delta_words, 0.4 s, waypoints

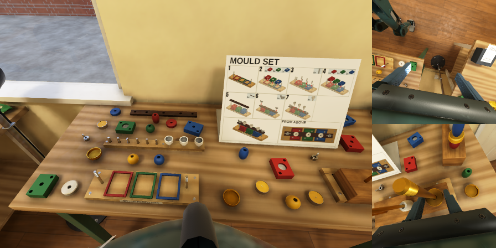R 661 392 219, 7 83 55, 99 0 -13, 47. L -556 192 99, 0 100 0, -100 0 5, 110. Base. Camera 502, 0 70 72, 100 0 0

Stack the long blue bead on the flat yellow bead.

R left 1 up 5 near 2 open 12 L right 0 B500500500
